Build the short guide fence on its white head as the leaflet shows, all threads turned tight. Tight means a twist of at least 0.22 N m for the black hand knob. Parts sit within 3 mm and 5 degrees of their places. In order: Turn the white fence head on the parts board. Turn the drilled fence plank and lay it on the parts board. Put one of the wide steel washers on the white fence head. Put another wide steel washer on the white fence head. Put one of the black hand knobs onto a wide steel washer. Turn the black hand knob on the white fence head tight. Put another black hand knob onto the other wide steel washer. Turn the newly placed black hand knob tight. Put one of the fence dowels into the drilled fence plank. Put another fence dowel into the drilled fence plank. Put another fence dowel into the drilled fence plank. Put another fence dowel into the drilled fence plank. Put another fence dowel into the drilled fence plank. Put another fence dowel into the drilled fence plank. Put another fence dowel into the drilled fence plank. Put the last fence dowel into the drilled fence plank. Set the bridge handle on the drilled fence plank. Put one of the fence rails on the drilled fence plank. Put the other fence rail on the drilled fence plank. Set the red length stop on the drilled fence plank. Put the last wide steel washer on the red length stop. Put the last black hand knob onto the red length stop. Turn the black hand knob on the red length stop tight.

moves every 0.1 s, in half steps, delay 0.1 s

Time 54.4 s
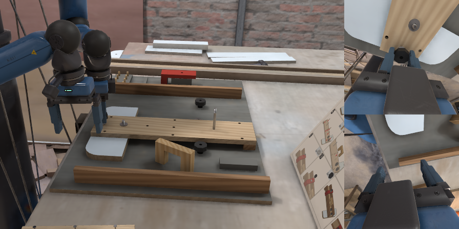C528 R443624451506600499600494493090e365592463 L447643503500600500492500400036e415593576

L500502500500618500500
L500502500500618500500
L500502500500616500500
L500502500500616500500
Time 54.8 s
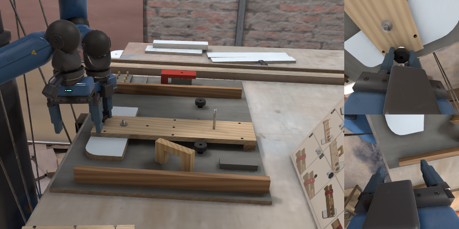C528 R443624451506600499600494493090e365592463 L447643503500600500418500443036e415593576

L500502500500618500500
L500502500500618500500
L500502500500616500500
L500502500500616500500
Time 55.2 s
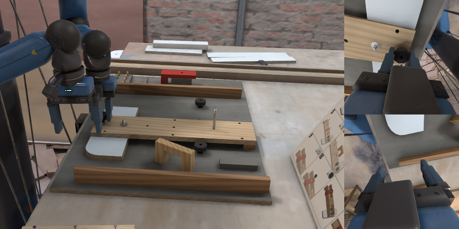C528 R443624451506600499600494493090e365592463 L447643503500600500404500529036e415593576

L500502500500618500500
L500502500500618500500
L500502500500618500500
L500502500500618500500
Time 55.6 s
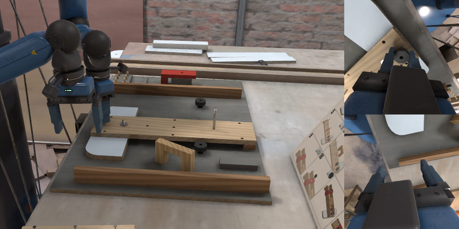C528 R443624451506600499600494493090e365592463 L447644503500600500462500593036e415593576

L500502500500616500500
L500502500500616500500
L500502500500616500500
L500502500500610500500
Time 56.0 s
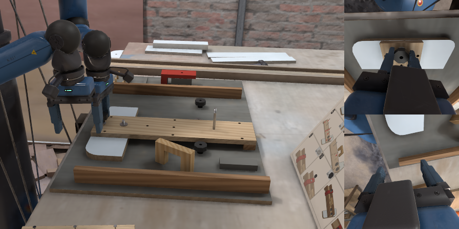C528 R443624451506600499600494493090e365592463 L447644503500600500548500588036e415593576

L500502500500568500500
L500502500500524500500
hold
hold
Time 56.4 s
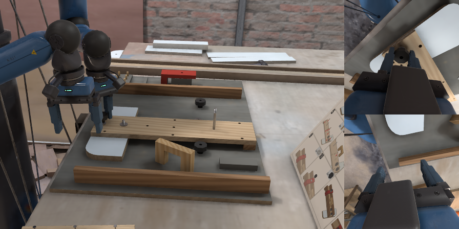C528 R443624451506600499600494493090e365592463 L447644503500600500580500561036e415593576

L500502500500500500511
hold
hold
hold
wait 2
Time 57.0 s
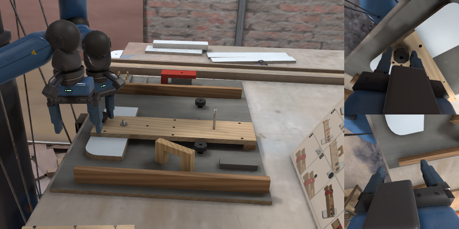C528 R443624451506600499600494493090e365592463 L447644503500600500580500561047e415593576

L500498500500492500500
L500498500500450500500
L500500500500406500500
L500500500500388500500
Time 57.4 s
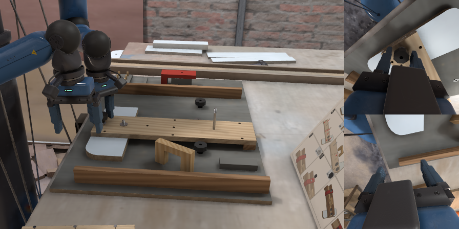C528 R443624451506600499600494493090e365592463 L447644503500600500560500580047e415593576

L500500500500386500500
L500500500500384500500
L500500500500384500500
L500500500500384500500
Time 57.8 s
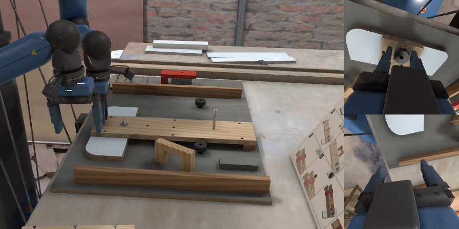C528 R443624451506600499600494493090e365592463 L447644503500600500476500597047e415593576

L500500500500384500500
L500500500500384500500
L500500500500384500500
L500498500500384500500
